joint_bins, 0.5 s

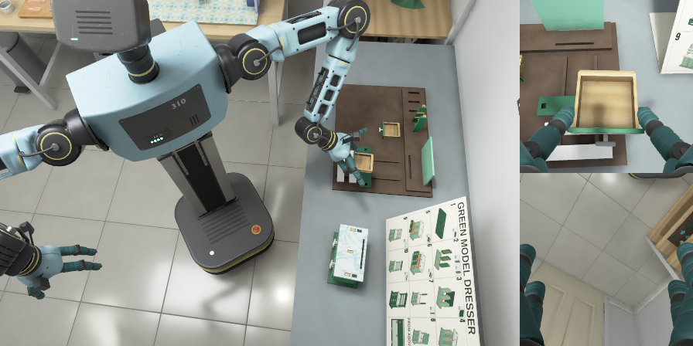R joints 46 102 -26 131 -70 99 125, 315 -355 438, 0 0 -100, 0 100 0, 112, tips 19 -66 131, 19 66 131, -19 66 131, -19 -66 131. L joints 30 93 -88 134 -2 -78 -137, 312 470 185, 45 61 -65, 80 -60 -1, 112, tips 18 92 115, 19 -92 115, -19 -35 132, -19 35 132. Torso joints 862. Base. Camera 674 15 1261, -40 13 -91, 46 88 -7

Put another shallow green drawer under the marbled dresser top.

128 128 128 128 128 128 128 255 128 128 128 128 128 128 128 128 128 128 128 128 154 44 137 106 148 67 99 255 128 128 128 128 128 128 128 128 128 128 128 128 128 128 128 128
